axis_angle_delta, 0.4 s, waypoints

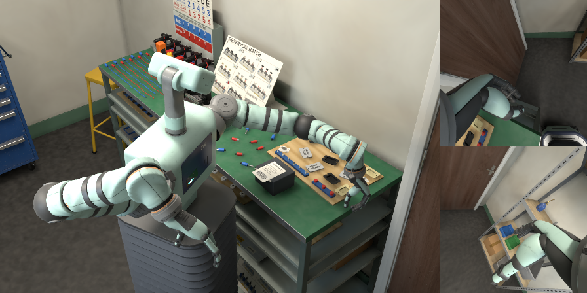R 357 -434 503, 0 1 -100, 100 0 0, 81, tips 13 -10 103, 18 89 104, 3 90 105. L 552 154 201, -32 -35 -88, -77 -45 46, 14, tips 13 -26 104, 20 -53 105, 5 -53 105. Base. Camera 746 -977 1284, -40 69 -60, 88 48 -4

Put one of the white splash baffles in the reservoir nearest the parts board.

right position: -0.1 0.0 0.0; rotation: -0.92 0.20 -0.35 0.1
left position: -3.2 18.8 -2.4; rotation: -0.02 -0.56 0.83 10.8; gripper: 1.5; thumb: 0.0 0.0 0.0; index: 0.0 0.0 0.0; middle: 0.0 0.0 0.0
base: 0.0 0.0 0.0
